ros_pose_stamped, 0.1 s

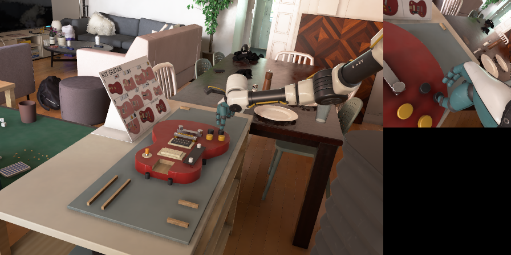R 308 -722 90, 0 0 -100, 4 -100 0, 31, tips 16 25 125, 24 71 126, 6 71 126, -10 40 66, -22 39 59. Base. Camera 518 515 604, -7 -92 -40, -100 3 9
pose: {position: {x: 0.3076, y: -0.7225, z: 0.0897}, orientation: {x: -1.000, y: -0.022, z: -0.001, w: 0.001}}
gripper: {position: 0.0308}
thumb: {thumb_x: 0.0163, thumb_y: 0.0251, thumb_z: 0.1247}
index: {index_x: 0.0238, index_y: 0.0712, index_z: 0.1256}
middle: {middle_x: 0.0058, middle_y: 0.0707, middle_z: 0.1258}
ring: {ring_x: -0.0096, ring_y: 0.0399, ring_z: 0.0661}
little: {little_x: -0.0216, little_y: 0.0391, little_z: 0.0592}
base: {forward: 0.0000, left: 0.0000, turn_left: 0.000}

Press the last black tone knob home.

pose: {position: {x: 0.3054, y: -0.7078, z: 0.0802}, orientation: {x: -1.000, y: -0.022, z: -0.001, w: 0.000}}
gripper: {position: 0.0329}
thumb: {thumb_x: 0.0153, thumb_y: 0.0235, thumb_z: 0.1242}
index: {index_x: 0.0238, index_y: 0.0717, index_z: 0.1256}
ring: {ring_x: -0.0096, ring_y: 0.0399, ring_z: 0.0662}
little: {little_x: -0.0214, little_y: 0.0391, little_z: 0.0592}
base: {forward: -0.0002, left: 0.0001, turn_left: 0.000}
